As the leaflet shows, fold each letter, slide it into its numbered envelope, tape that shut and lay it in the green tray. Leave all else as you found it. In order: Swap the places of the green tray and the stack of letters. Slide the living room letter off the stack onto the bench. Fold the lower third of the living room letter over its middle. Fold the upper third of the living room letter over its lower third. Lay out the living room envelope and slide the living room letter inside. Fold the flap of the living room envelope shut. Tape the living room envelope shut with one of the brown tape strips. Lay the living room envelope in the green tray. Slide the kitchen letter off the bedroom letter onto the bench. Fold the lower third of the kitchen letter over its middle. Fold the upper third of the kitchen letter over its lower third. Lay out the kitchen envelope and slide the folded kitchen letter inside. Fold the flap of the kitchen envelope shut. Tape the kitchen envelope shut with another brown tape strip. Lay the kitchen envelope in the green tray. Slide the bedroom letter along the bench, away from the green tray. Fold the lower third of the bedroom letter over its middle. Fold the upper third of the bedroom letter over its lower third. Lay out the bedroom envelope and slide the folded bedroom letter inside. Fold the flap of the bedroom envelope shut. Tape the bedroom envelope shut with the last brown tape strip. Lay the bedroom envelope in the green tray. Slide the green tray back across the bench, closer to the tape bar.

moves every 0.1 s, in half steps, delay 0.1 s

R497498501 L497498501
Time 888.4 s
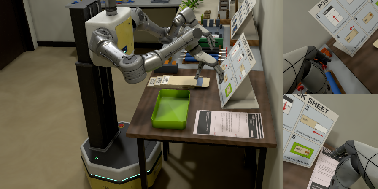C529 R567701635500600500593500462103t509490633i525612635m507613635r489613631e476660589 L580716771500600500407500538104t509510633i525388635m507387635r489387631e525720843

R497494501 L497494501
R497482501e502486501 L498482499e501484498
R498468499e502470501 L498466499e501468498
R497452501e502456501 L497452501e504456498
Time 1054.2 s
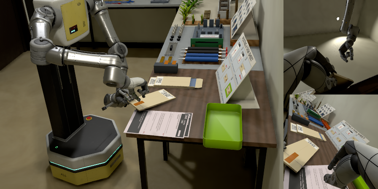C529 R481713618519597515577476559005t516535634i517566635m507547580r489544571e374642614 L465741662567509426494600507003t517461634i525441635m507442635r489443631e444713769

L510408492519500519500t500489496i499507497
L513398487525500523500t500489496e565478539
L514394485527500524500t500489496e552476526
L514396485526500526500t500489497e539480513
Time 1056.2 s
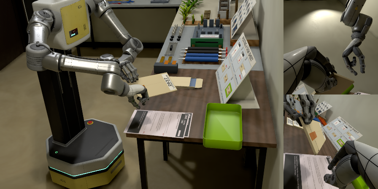C529 R481713597520597514579476557005t516535634i517566635m507547580r489544571e374642599 L471700635553559439462581544003t517461634i525441635m507442635r489444632e469704760

Lt500489497 B541451487
Lt500489496 B544448486
Lt500489496r500503498 B546446486
Lt500489496 B546445486
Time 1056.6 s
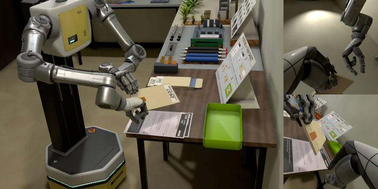C529 R480713566520597513581476554005t516535634i517566635m507547580r489544571e372642573 L471700604551559437463581546003t517461634i525441635m507442635r489444632e473704730

Lt500489497 B546444485
Lt500489497r500502499 B546445485
Lt500489497 B545447486
Lt500489496 B542450487
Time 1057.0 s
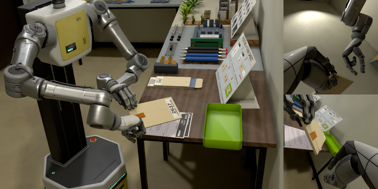C529 R476713532521597512583476550005t516535634i517566635m507547580r489544571e370642543 L470700570548559435465581547003t517461634i525441635m507442635r489444631e477704696

Lt500489496 B539454488
Lt500489496 B535458489
Lt499489497 B531463490
Lt499489497 B525470492
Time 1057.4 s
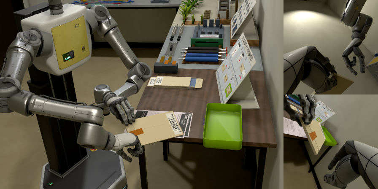C529 R473713504521597512584476548005t516535634i517566635m507547580r489544571e367642518 L468700542546559433467581548003t517461633i525441635m507442635r489444631e480705667

Lt499489497 B519477494
Lt499489496 B513484496
Lt499489496 B508491497
Lt499489496
